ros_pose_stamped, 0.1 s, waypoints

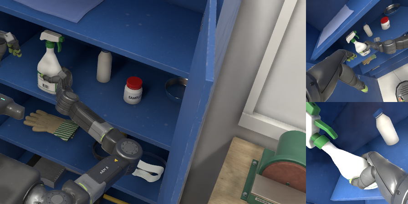R 577 155 83, 21 96 -20, 98 -22 0, 50, tips 15 14 125, 20 79 125, 3 80 125, -13 81 121, -28 85 110. L 334 160 281, 0 0 -100, -100 0 0, 96, tips 15 12 123, 21 -106 124, 4 -106 125, -13 -107 122, -28 -104 102. Camera -614 -611 1174, 74 20 -64, 38 -91 15
right_pose: {position: {x: 0.5773, y: 0.1553, z: 0.0831}, orientation: {x: -0.605, y: -0.484, z: -0.493, w: 0.396}}
right_gripper: {position: 0.0502}
right_thumb: {thumb_x: 0.0153, thumb_y: 0.0143, thumb_z: 0.1246}
right_index: {index_x: 0.0198, index_y: 0.0789, index_z: 0.1252}
right_middle: {middle_x: 0.0032, middle_y: 0.0801, middle_z: 0.1252}
right_ring: {ring_x: -0.0130, ring_y: 0.0814, ring_z: 0.1213}
right_little: {little_x: -0.0277, little_y: 0.0852, little_z: 0.1097}
left_pose: {position: {x: 0.3345, y: 0.1599, z: 0.2813}, orientation: {x: 0.707, y: -0.707, z: 0.000, w: 0.001}}
left_gripper: {position: 0.0960}
left_thumb: {thumb_x: 0.0150, thumb_y: 0.0120, thumb_z: 0.1231}
left_index: {index_x: 0.0211, index_y: -0.1056, index_z: 0.1242}
left_middle: {middle_x: 0.0040, middle_y: -0.1062, middle_z: 0.1253}
left_ring: {ring_x: -0.0126, ring_y: -0.1069, ring_z: 0.1215}
left_little: {little_x: -0.0282, little_y: -0.1043, little_z: 0.1022}

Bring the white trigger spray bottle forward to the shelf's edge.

right_pose: {position: {x: 0.5768, y: 0.1558, z: 0.0813}, orientation: {x: -0.606, y: -0.484, z: -0.492, w: 0.397}}
right_gripper: {position: 0.0359}
right_thumb: {thumb_x: 0.0157, thumb_y: 0.0268, thumb_z: 0.1221}
right_index: {index_x: 0.0192, index_y: 0.0719, index_z: 0.1242}
right_middle: {middle_x: 0.0037, middle_y: 0.0756, middle_z: 0.1247}
right_ring: {ring_x: -0.0135, ring_y: 0.0799, ring_z: 0.1213}
right_little: {little_x: -0.0273, little_y: 0.0852, little_z: 0.1102}
left_pose: {position: {x: 0.3348, y: 0.1594, z: 0.2813}, orientation: {x: 0.707, y: -0.707, z: 0.000, w: 0.001}}
